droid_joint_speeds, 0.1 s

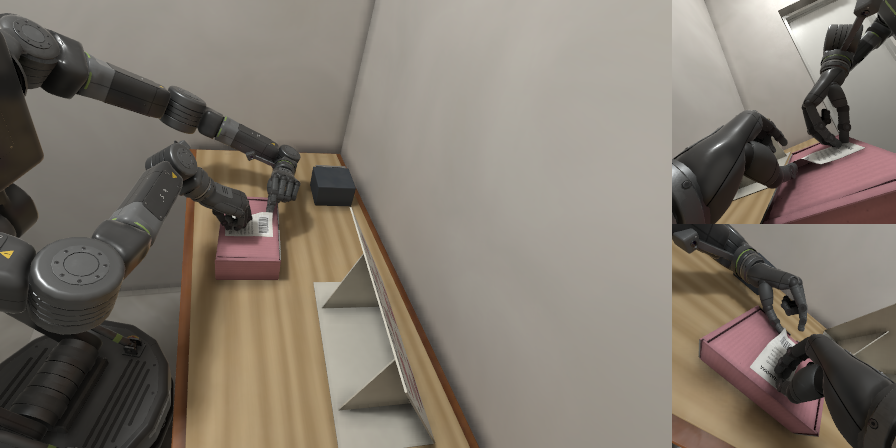R joints 72 -8 -92 87 31 -75 78, 412 214 98, 3 7 -100, 92 40 6, 4, tips 13 39 124, 24 57 125, 6 57 125, -10 40 66, -21 39 60. L joints 51 43 -59 39 -15 94 79, 492 275 115, -2 -85 -52, -21 51 -83, 18, tips 15 -23 124, 15 -69 126, 7 -43 73, -10 -40 66, -21 -39 60. Torso joints 291. Base. Camera 604 -432 716, 6 76 -65, 98 8 19

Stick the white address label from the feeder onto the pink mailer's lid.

[-0.04, -0.24, 0.01, -0.28, -0.02, 0.02, -0.03, 0.89, 0.000, 0.000, 0.000, 0.000, 0.000, 0.000, 0.000, 0.000, 0.000, 0.000, 0.000, 0.000, 0.000, 0.000, 0.000, 0.00, 0.00, 0.00, 0.00, 0.00, 0.00, 0.00, 0.81, 0.000, 0.000, 0.000, 0.000, 0.000, 0.000, 0.000, 0.000, 0.000, 0.000, 0.000, 0.000, 0.000, 0.000, 0.000, 0.000, 0.000, 0.000, 0.00]
